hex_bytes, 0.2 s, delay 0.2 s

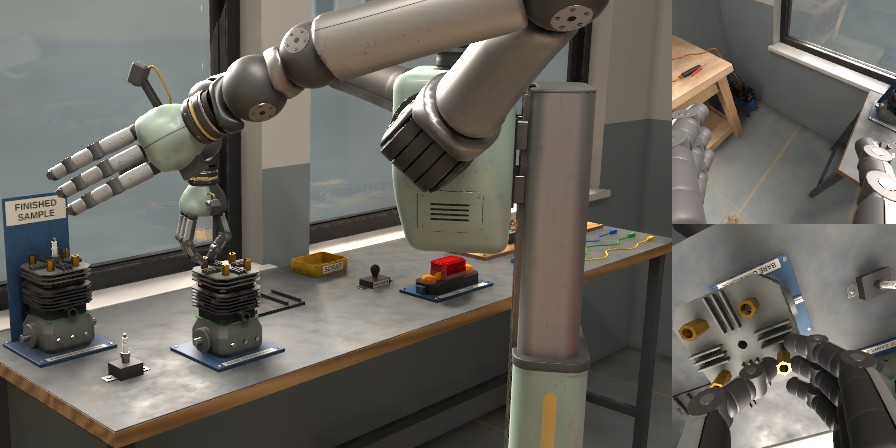R -256 459 1752, 0 100 0, -89 0 -46, 9, tips 0 -14 144, 23 9 145, 0 12 146, -23 8 145. L -287 192 1106, -84 50 22, 25 0 97, 126, tips 0 76 145, 23 -74 147, 0 -74 147, -23 -74 147. Base. Camera 661, 0 22 98, 100 -1 0

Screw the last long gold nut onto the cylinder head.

8057FE80480F80A6AEEB58007F07F5800800800800818800800811802800800800800800800000800800800800800800800800800800800800800800800
